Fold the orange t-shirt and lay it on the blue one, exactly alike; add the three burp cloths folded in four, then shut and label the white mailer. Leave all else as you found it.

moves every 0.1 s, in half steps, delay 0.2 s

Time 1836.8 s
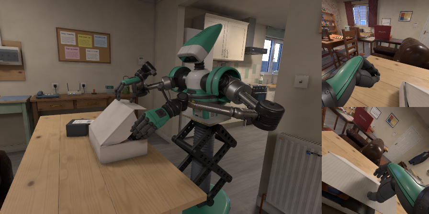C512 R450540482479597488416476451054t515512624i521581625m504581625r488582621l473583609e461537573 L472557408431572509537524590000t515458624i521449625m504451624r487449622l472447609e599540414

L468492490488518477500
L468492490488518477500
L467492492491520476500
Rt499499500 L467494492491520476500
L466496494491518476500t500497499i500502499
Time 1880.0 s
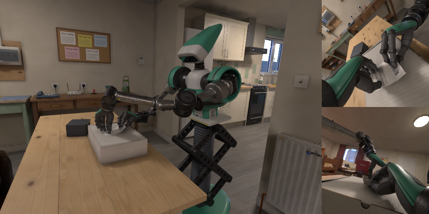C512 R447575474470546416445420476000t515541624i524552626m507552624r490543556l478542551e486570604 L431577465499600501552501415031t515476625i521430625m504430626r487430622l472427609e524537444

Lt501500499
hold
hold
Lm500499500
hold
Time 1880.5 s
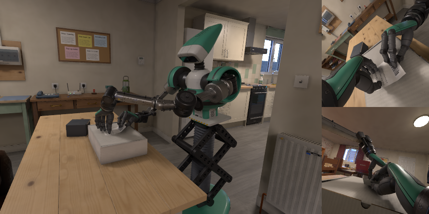C512 R447575474470546416445420476000t515541624i524552626m507552624r490543556l478542551e486570604 L431577465499600500552501415031t515477624i521430625m504430625r487430622l472427609e524537444

Lt500501500
Lt500496500i500503500m500501500
Lt501492499i499505499m500502500
Rt500506498i500497499m499497498 Lt501490499i499506499m500503500
R500498500t499500500i500499500m500499500 Li500504499
R500494500t500499500i500501500m500501500 Lt500497500i500499500m500501500
R500494500t500498500i500502500m500502500 Lt499508502i500494501m500498501
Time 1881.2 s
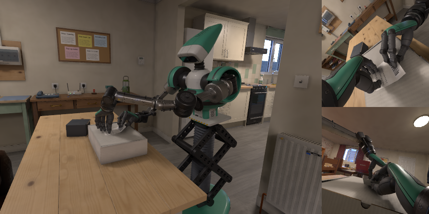C512 R447575474470546416445420476000t515541624i524552626m507552624r490543556l478542551e486570604 L431578465499600501552501415023t516471623i521435625m504432625r487430622l472427609e524538444

R500496500t500498500i500503500m500503500 Lm500497501
R500496500t500497500i500504500m500503500 Lt499509502i500496501m500496501
Rt500490500i500512500m500509500r500498503l500499503 Lt499509501
Rt500486500m500510501r500497504 Lt499509501
Rt500486500m500509501r500498506l501498506 L500500500t499509501m500498500
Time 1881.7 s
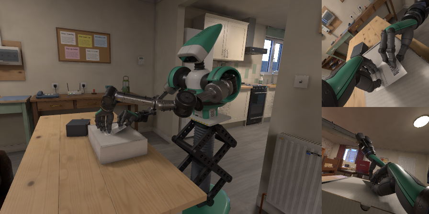C512 R447574474470546416445420476002t515537624i524555626m507555624r490543556l478542551e486569604 L431577465498600501552502415026t516471624i521430625m504431625r487430622l472427609e524538444

Rt501490500l501499504
Rt501494500l500500503 Lt499505500m499500500
Rt502497500r500500502l500500502 Lm500501500
Rt502499500r500500502 Lt499502500m500502500
Rt502500500 Lt499500500
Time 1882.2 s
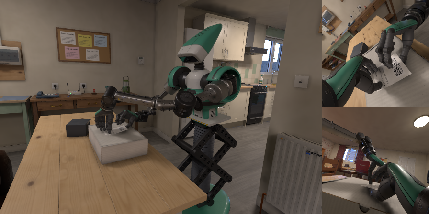C512 R447574474470546416445420476028t514522624i524565626m507565625r490541562l478540557e486569604 L431577465499600501552501415035t515479625i521430626m504428625r487430622l472427609e524537444

Rt501501500r500500502l501500501
Rt501502500l501500501 L500504500t499499500
Rt501502501r500500502 Lt499498500
Rt501503501
Rl500500501 Lt499497500
Rt501502500 L500506500t500496500
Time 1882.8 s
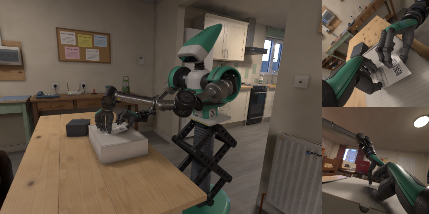C512 R447573474470546416445420476027t515523624i524565626m507565625r490540565l479540559e486569604 L431577465499600501552501415035t515480625i521430626m504430625r487430622l472427609e524537444

Rt501502500
Lt500495500
Rt500501500
Lt500495499
Lt500495499
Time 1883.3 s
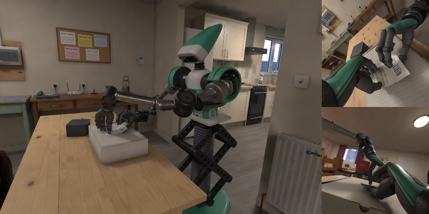C512 R447573474470546416445420476024t516527625i524565626m507565625r490540566l479540560e486569604 L431577465499600500552501415034t515479625i521430626m504430625r487430622l472427609e524537444

L499504502t500495499
Lt500496499
hold
Rt499500500
Lt500499500
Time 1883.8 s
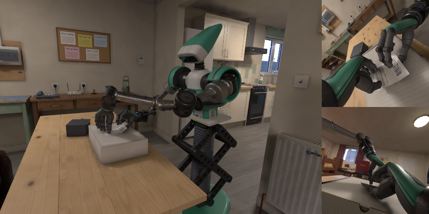C512 R447574474470546416445420476024t516527625i524565626m507565625r490540566l479540560e486569604 L431577465499600500552501415031t515476624i521430626m504430625r487430622l472427609e524537444

Rt499499500 Lt500502501m500499500
R502500501 Lt500503501
R502500504 L500504500i501499500
R506500506 Lt500504501
R508500507
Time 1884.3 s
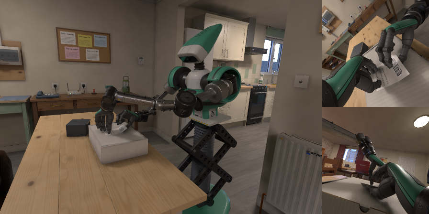C512 R447573474470546416445420476024t515526625i524565626m507565625r490540566l479540560e486569604 L431577465499600501552501415028t515473624i521430626m504430625r487430622l472427609e524538444

R511500509 Lt500505501
R510500511t500502500 L501506498i499500500
R512500512 Lt500505500
R515498514 Lt500506500
R516496517
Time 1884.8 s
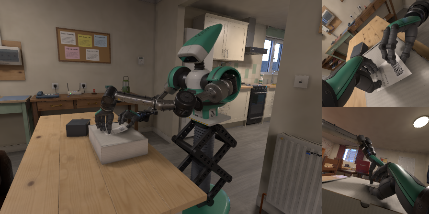C512 R449574477470546417445420476024t514526625i524565626m507565625r490540566l479540560e487569607 L431577465499600501552501415029t515474624i522430625m504430625r487430622l472427609e524537444

R514496520
R513494522 Li500501500
R512492523 Lt499503501
R507494519
hold
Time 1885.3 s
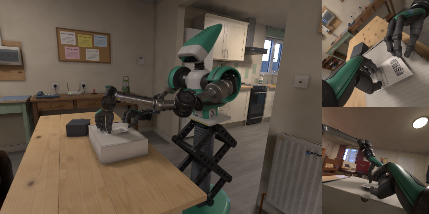C512 R454573482470546417445420476023t515528625i524565626m507565625r490540566l479540560e489567612 L431577465499600501552501415032t515477624i521430625m504430625r487430622l472427609e524538444

hold
hold
hold
Lt499503501
R498500499
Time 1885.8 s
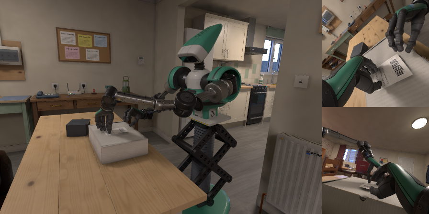C512 R455572484470546416445420476023t515528625i524565626m507565625r490540566l479540560e489566614 L431577465499600501552501415031t515477624i521430625m504430625r487430622l472427609e524538444

hold
hold
R500498504 L499502497
R500496512 L501498498
R499492521 L504492500
R496488530e495472527 L507486504
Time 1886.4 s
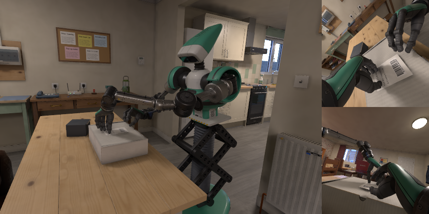C512 R454572484470546416445420476023t515528625i524565626m507565625r490540566l479540560e489566615 L431577465499600500552501415031t515477625i521431625m504430625r487430622l472427609e524537444

R492484540 L514484508t500498499
R487482548 L521486512
R483480555 L525492513
R481478559 L526496516t500499500
R478480559 L522502513
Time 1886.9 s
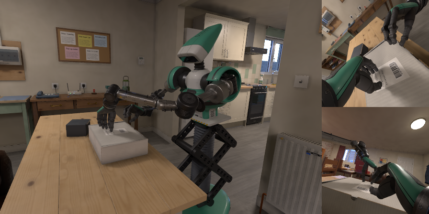C512 R453568493470546417445420476023t515528625i524565626m507565625r490540566l479540560e489558623 L434574466499600501552501415032t515478625i521431625m504430625r487430622l472427609e526539441

R476482558 L519506511
R476484551 L514510508
R480486544 L510510503
R486490531 L506510501
R493494519 L502508501
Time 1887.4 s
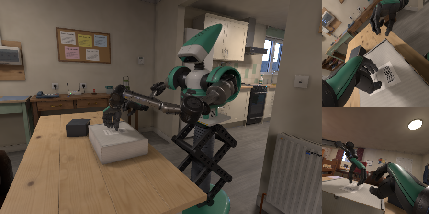C512 R447563509470546416446420475023t515528625i524565626m507566625r490540566l479540560e491541635 L439575469498600501552501415032t515477625i521431625m504430625r487430622l472427609e531543437

R497496510 L500504500
hold
hold
hold
hold
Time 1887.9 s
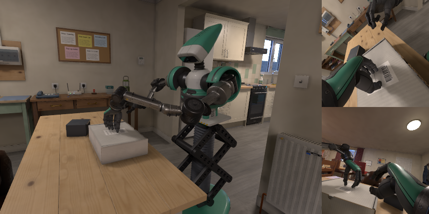C512 R445562514470546416446420475023t515528625i524565626m507566625r490540566l479540560e491534638 L440577469499600501552501415031t515477625i521431625m504430625r487430622l472427609e532544437

hold
R499500502
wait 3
L500500500
L500504500
L500506500
L502506501
L500506500
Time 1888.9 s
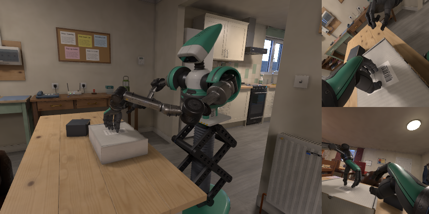C512 R445562514470546416446420475023t515528625i524565626m507566625r490540566l479540560e491534638 L440577469499600501552501415031t515477625i521431625m504430625r487430622l472427609e532544437

L500506500
R500500500 Lt501499500
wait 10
Lt502498499
hold
hold
hold
L500502500i500499500
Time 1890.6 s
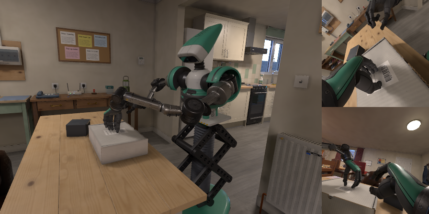C512 R445562514470546416446420475023t515528625i524565626m507566625r490540566l479540560e491534638 L440578469499600500552501415030t516476624i521431625m504430625r487430622l472427609e532544437

L502498501t500500501
L503490502
L506484501t499501501
L506488501
Lt499501500
hold
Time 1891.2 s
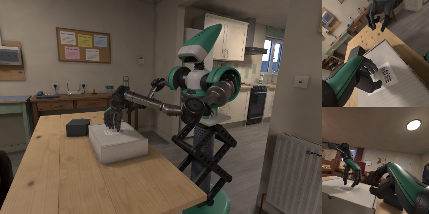C512 R445562514470546416446420475023t515528625i524565626m507566625r490540566l479540560e491534638 L441576470499600501552501415031t516476625i521430625m504430625r487430622l472427609e532544437

hold
L509494505t500494500i500505500m500505500r500505500l500505500
L517488510
L523492512i500505500m500505500r500505500l500505500
L524498515t500496500i500505500m500505500r500505500l500505500
L521502512t500497499i500502500m500501500
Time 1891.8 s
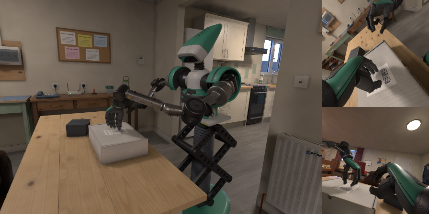C512 R445562514470546416446420475023t515528625i524565626m507566625r490540566l479540560e491534638 L442575471499600501552501415027t515474625i521432625m504432625r487432622l472430609e533544435

L517504510t499499500i500502500m500502500r500502500l500502500
L514508508t500497499i500501500r500501500l500501500
L511510505t500494498i500504499m500502499
L506508501t500499500i500501500m500501500
L502506501t500497499i500502499
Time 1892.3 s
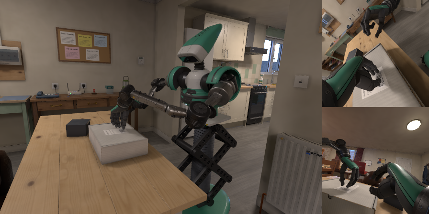C512 R445562514470546416446420475023t515528625i524565626m507566625r490540566l479540560e491534638 L448575474498600501552501415016t515469624i521437625m504437625r487438622l472435609e537547433

Lt500503501i500499500m500499500
Lt500502501m500501500
hold
Li500499501
hold
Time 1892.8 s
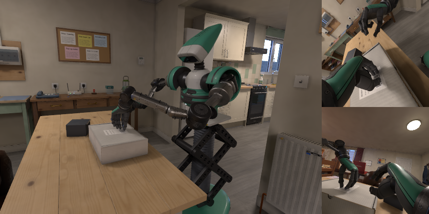C512 R445562514470546416446420475023t515528625i524565626m507566625r490540566l479540560e491534638 L449577474499600501552501415014t515468624i521439625m504438625r487438622l472436609e538548433

L500502500
L500506500m500499500
L500506500
L500506500
L502506501
L502508501
hold
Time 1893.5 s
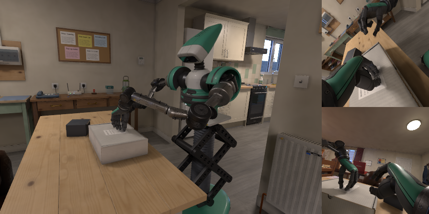C512 R445562514470546416446420475023t515528625i524565626m507566625r490540566l479540560e491534638 L449578474499600501552501415015t515468624i521438626m504438625r487438622l472436609e538548433

L500508500
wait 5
L500506500t501507500i501495499m500495500r500494500l500495500
Lt501514500i501487499m500489500r500490500l500490500
Lt501521499i500484499m500486500r500490500l500487500
Lt501522499i500489500m500489500r500489500l500489500
